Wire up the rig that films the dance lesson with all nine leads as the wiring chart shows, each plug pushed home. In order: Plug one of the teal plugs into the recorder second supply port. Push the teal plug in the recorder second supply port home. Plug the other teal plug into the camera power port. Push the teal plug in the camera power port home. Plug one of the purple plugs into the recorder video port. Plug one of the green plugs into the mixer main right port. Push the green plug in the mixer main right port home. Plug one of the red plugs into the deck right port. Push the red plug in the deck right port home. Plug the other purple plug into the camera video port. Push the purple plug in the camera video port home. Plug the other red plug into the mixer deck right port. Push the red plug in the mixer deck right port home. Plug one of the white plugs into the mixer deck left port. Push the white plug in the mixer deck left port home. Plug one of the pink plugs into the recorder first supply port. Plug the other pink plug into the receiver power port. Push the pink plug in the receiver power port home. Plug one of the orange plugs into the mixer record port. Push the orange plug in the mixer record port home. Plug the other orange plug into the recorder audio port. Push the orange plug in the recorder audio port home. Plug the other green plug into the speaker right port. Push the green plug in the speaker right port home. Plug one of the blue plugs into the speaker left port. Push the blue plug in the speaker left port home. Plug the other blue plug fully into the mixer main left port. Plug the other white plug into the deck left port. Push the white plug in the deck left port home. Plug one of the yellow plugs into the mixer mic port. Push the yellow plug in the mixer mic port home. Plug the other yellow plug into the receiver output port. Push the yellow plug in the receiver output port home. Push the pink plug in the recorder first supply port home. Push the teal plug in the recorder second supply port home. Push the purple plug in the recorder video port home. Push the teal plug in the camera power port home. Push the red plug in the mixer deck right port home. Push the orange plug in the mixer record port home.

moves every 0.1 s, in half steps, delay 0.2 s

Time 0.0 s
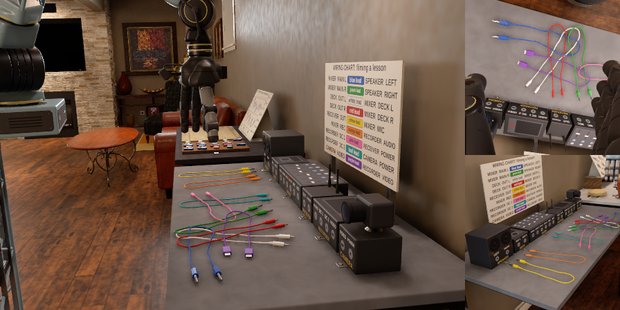C512 R481538517500600501470499595152t500408676i530590678m500590678r470590678e396391525

hold
Ri500503499r500503499
Ri500513494r500513494
Ri500520490r500520490
Ri500528482r500528482
Ri500522485r500522485
Ri500515489r500515489
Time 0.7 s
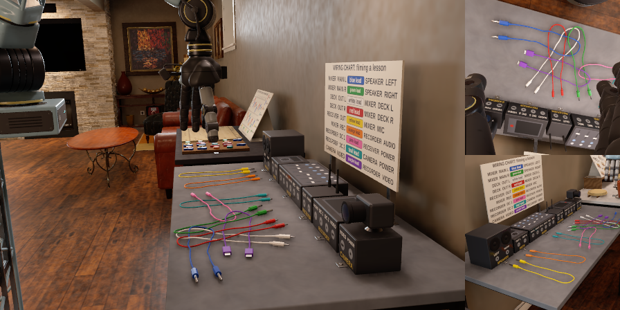C512 R481538517500600501470499595152t500408676i530609669m500590678r470609669e396391525

Ri500507494r500507494
hold
Ri500501499r500501499
R507510515501500498500t500504500m500497500
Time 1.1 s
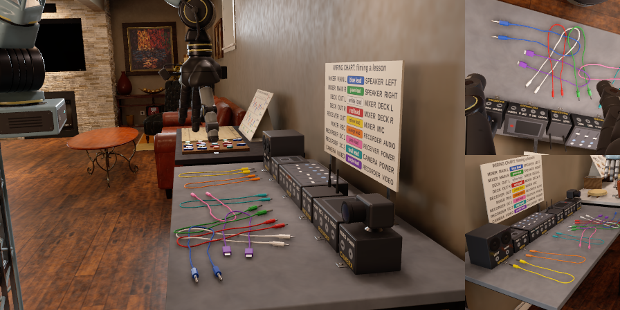C512 R481538517500600501470499595152t500407676i530622660m500590678r470622660e396391525

R515526538503502495500t500507500m500493500
R527542563505502493500t500510500m500490500
R535554583504504491500t500511500m500490500
R541560595505504489500t500510499m500490499
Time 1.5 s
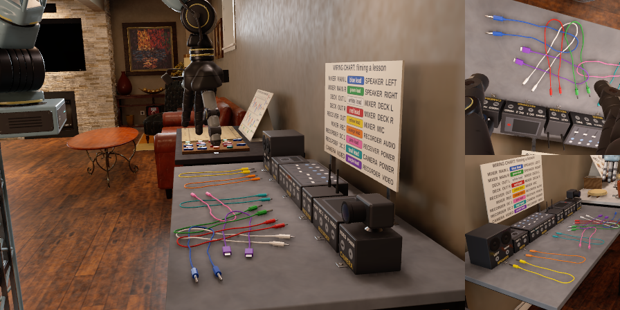C512 R484543524503600503471498596145t500414676i530623659m500583679r470623659e400393525

R541560598506504487500t500508499m500490499
R541560598508504486500t500506499m500489499
R540560599508504486500t500506500m500489500
R540560599508504489500t500507500m500489500
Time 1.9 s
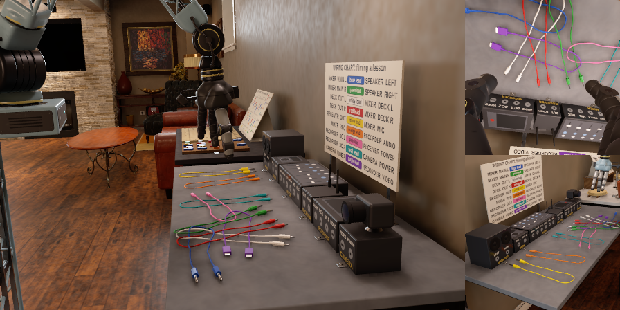C512 R493555544510599506474497596122t500425676i530623659m500570678r470623659e412398530

R540560599508504489500t500508500m500489500
R541560598508504486500t500508500m500489500
R540560596506504485500t500509500m500489500
R540558599505504486500t500509500m500488498
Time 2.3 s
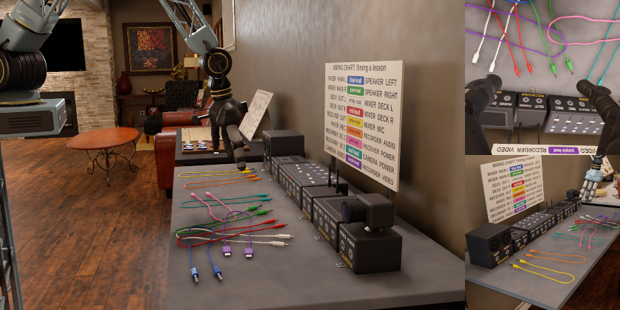C512 R502568565519598511477493597101t500432676i530623659m500557678r470623659e425406538

R540558599506504487500t500509500m500488493
R543560599508506486500t500509500m500488488
R543560596508506486500t500509500m500489485
R541560595505504486500t500509500m500490489
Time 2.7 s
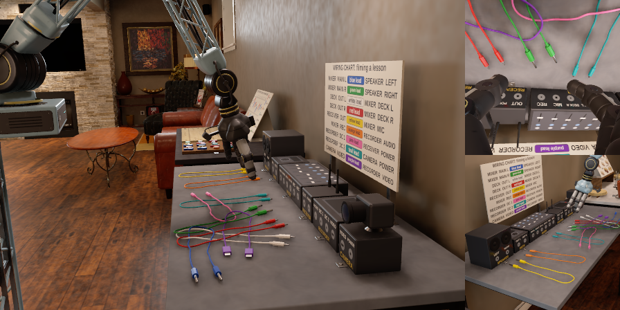C512 R511581586527595515480491597076t500441676i530623659m500541671r470623659e437415554

R536560589504504488500t500509497m500490494
R532558579504504488500t500510492m500490498
R529558567502504490500t500511487m500494500
R524552553504502491500t500511484m500495499
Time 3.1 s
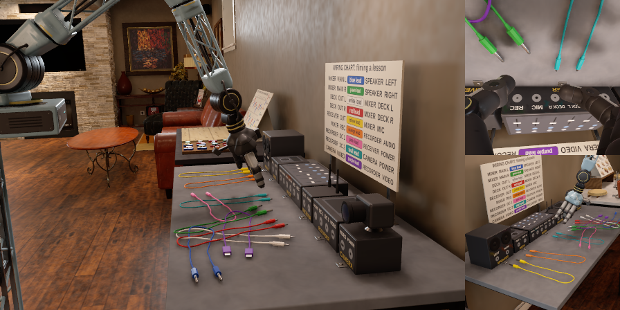C512 R518594605535592517482489598053t500453674i530623659m500529660r470623659e446427573

R519542543503502492500t500511489m500495500
R512526525t500509494
R506512512t500507498
Rt500506500m500499500
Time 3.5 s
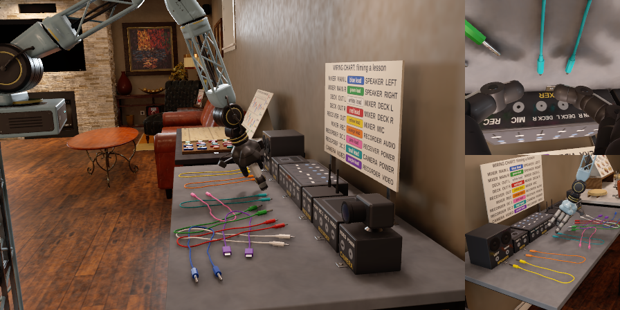C512 R522603614539590518483488598033t500466658i530623659m500523660r470623659e450435583

Rt500505501
hold
Rt500503499i500501499m500495498r500501499
Rt500502500i500502498m500500499r500502498
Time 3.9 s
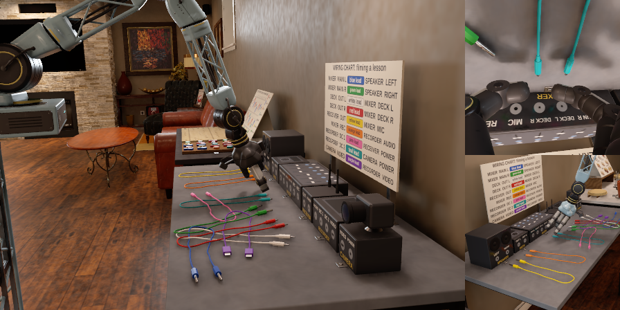C512 R523603614539590518483488598026t500472658i530623659m500522660r470623659e450436584

Rt500501499m500499499
Rt500504498i500500499m500496498r500500499
Rt500502500i500504497m500502501r500504497
hold
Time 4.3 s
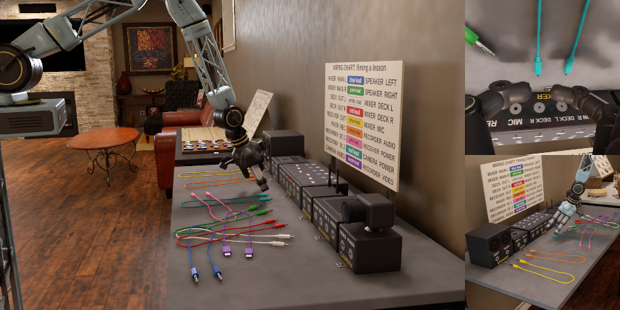C512 R523603614539590518483488598022t500474657i530621660m500519659r470621660e450436584

Ri500505496r500505496
Ri500503497r500503497
R500502500
R497518500
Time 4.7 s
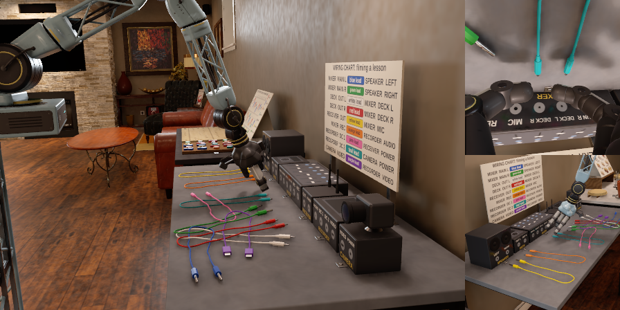C512 R523603614539590518483488598022t500476658i530624658m500522660r470624658e450436584

R496534499
R496542499
R496536499
R497528500
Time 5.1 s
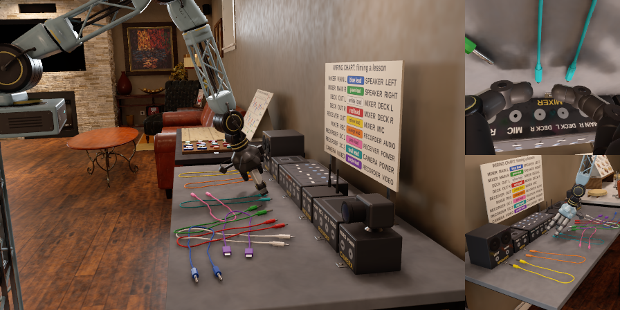C512 R522609614539590518483488598023t500476658i530625657m500522660r470625657e452440585

R499520502
R500518500
R498516499
R498510499
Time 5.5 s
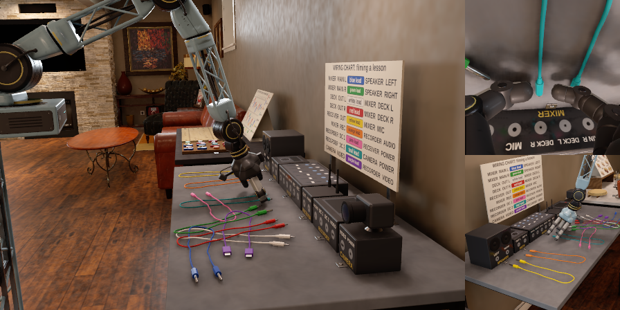C512 R522614614539590518483488598023t500476658i530625657m500522660r470625657e454444586

R500502500
hold
hold
R500502500
R500504500t500501501
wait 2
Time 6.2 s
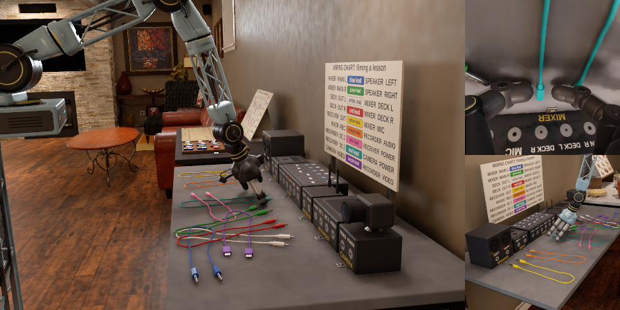C512 R522615614540590518483488598022t500477657i530625657m500522660r470625657e455445587

Rt500500501
hold
Rt500501501m500498500
Rt500504500m500495500
hold
Rt500504500m500495500
Rm500495500
Rt500502501m500495500
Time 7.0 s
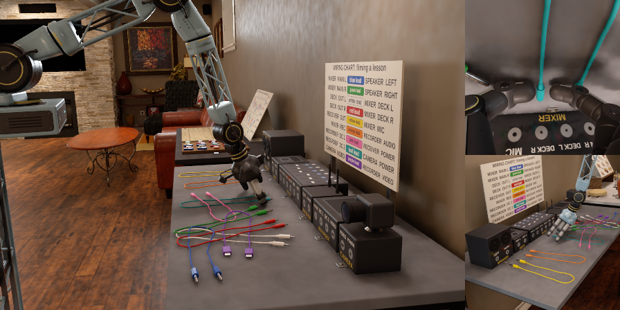C512 R522615614539590518483488598014t500480657i530625657m500518660r470625657e455446587

Rt500503501m500495500
Rt500503501m500495500
Rt500504500m500495500
Rt500502499i500499501m500495498r500499501
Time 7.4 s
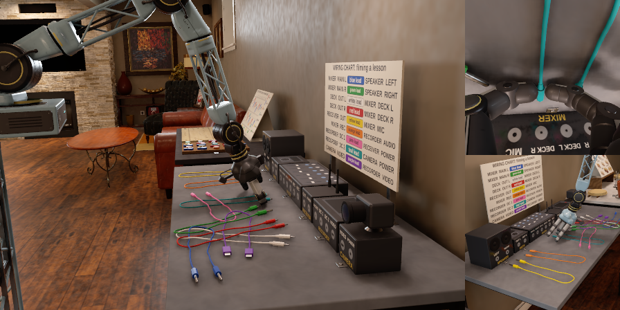C512 R522615614540590518483488598006t500483657i530625657m500512660r470625657e455445587

R499502502i500496503m500495497r500496503
R500496500i500495504r500495504
R500490500i500495504r500495504
R500482500t500504498i500496503m500494497r500496503
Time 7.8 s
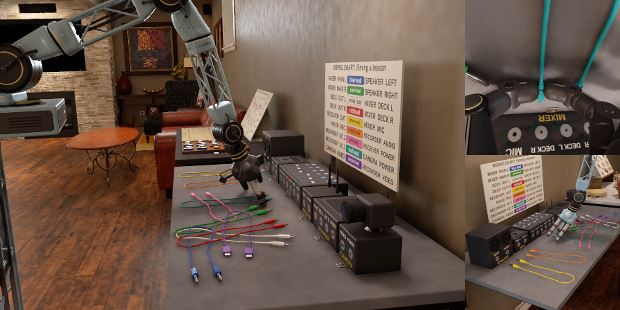C512 R522615614539590518483488598004t500483658i530622659m500511660r470622659e455445587

R500478500i500496504r500496504
R500476500t500505497i500495504m500493496r500495504
R500478500i500493505m500492496r500493505
R502484501t500506497i500495503r500495503
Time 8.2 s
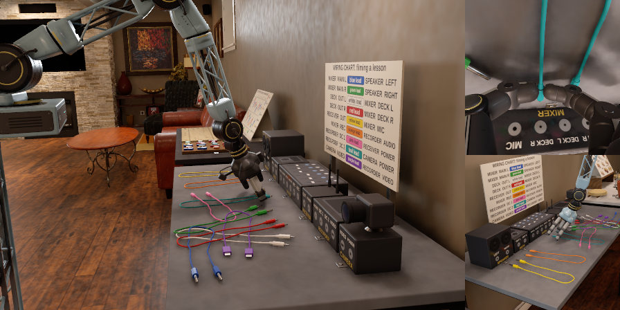C512 R522612614539590518483488598004t500483658i530618662m500511660r470618662e453442586

Ri500494504m500491495r500494504
R500500500t500507496i500493504m500490494r500493504
Ri500492505m500489494r500492505
Rt500508496i500493504m500488494r500493504
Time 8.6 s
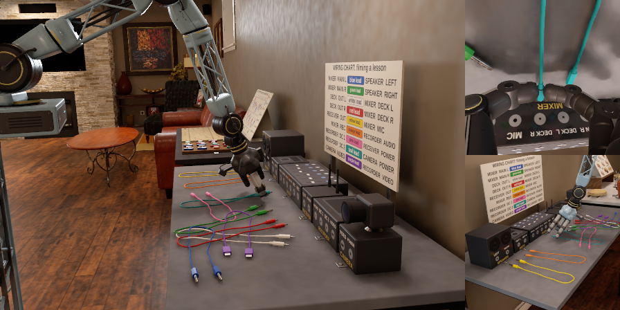C512 R522609614539590518483488598004t500483658i530611667m500511660r470611667e452440586

R500492500t500508495i500495503m500487493r500495503
R500480500t500509495i500495503r500495503
R500464493i500495503m500486492r500495503
R500452483t500510494i500495503m500485491r500495503
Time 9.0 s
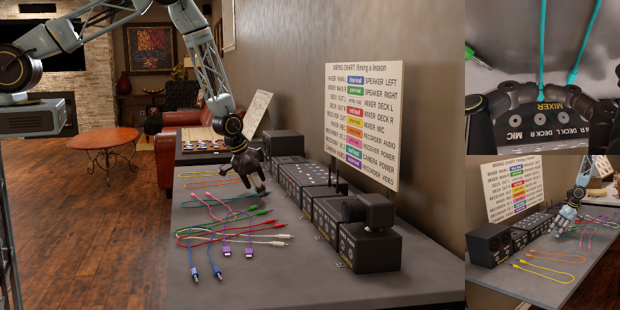C512 R522608614540590518483488598004t500483658i530603672m500511661r470603672e452439585

R500454461
R502464438i500496501r500496501
R502476421t500511494m500484490
R503480416i500498501r500498501
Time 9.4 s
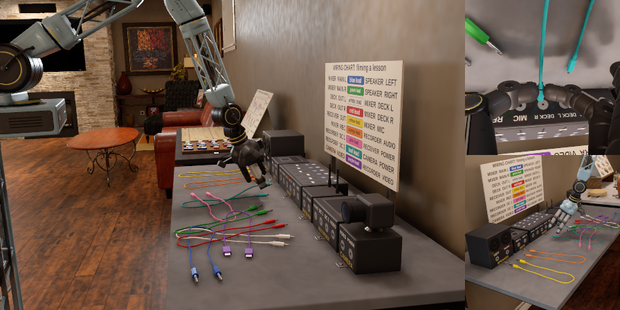C512 R522599609540590518483488598004t500483658i530598675m500511661r470598675e449431577

R501482418t500510494i500499501m500484491r500499501
R500482420m500485491
R503482416
R504484417
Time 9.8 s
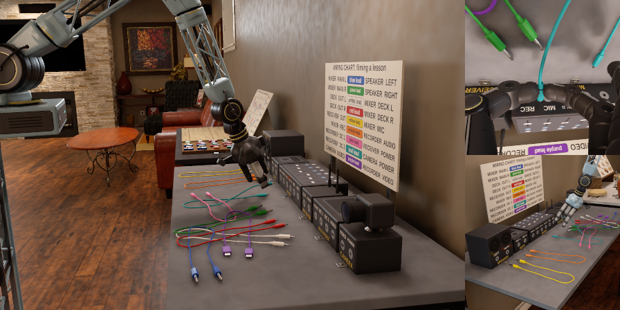C512 R522595591540590518483488598004t500484658i530595676m500511661r470595676e447428560

R505488416500502500500
R507492417
R509494418
R508498415
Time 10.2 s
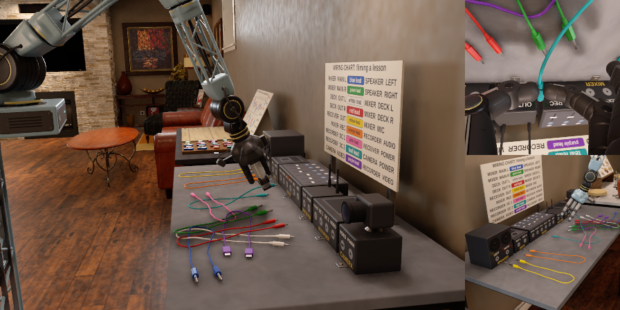C512 R523592574540590517484488598004t500484658i530594677m500511661r470594677e444427543

R508500415
R510500416
R511500418
R510500416500500500500
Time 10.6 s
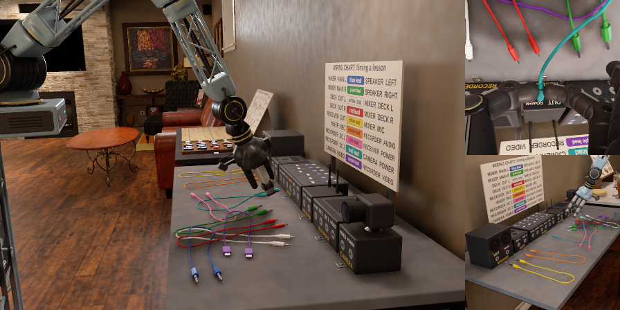C512 R525591556540590517484488598004t500484658i530594677m500511661r470594677e440430524

R510500416498500499500
R510500416e477520435
R510500419e474522436
R510500416e472526432
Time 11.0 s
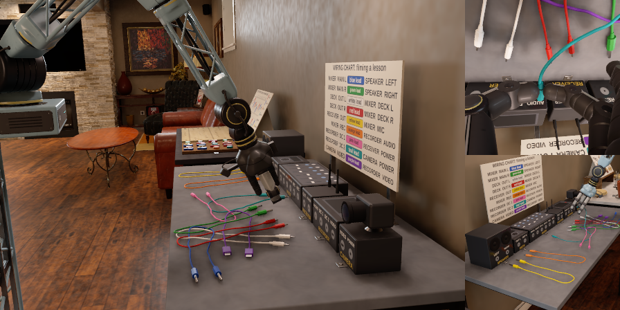C512 R527591539540590517484489598004t500484658i530594677m500511661r470594677e435434509

R510500416e469528432
R510500416e470530435
R511500418498500499500e469532437
R509500418
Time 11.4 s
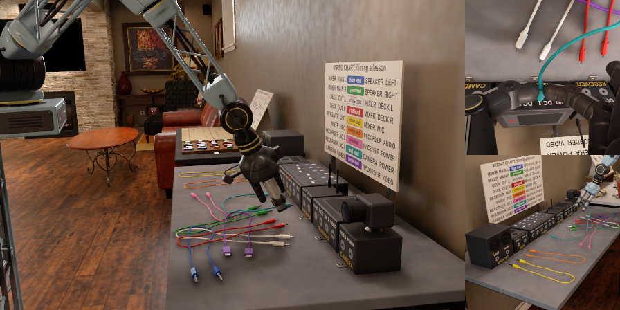C512 R530591521540590517484489598004t500484658i530594677m500511661r470594677e429440495

R511506429498502499500
R517518451498502499500t500511493m500484490
R516532494496502499500
R502544546496502499500
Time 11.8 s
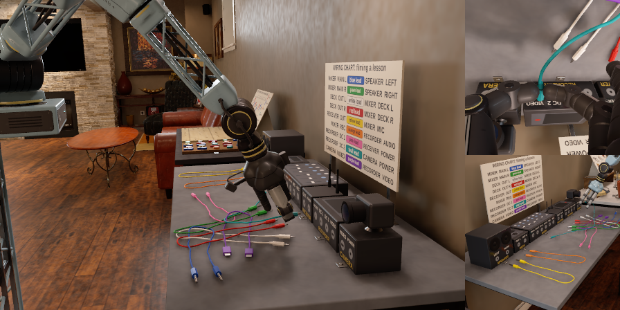C512 R532592505540590516484490598004t500484658i530594677m500511661r470594677e425447485

R503544573494502498500
R519542567t500513492m500481488
R533536550496500499500t500514491m500478486
R533530533m500479486
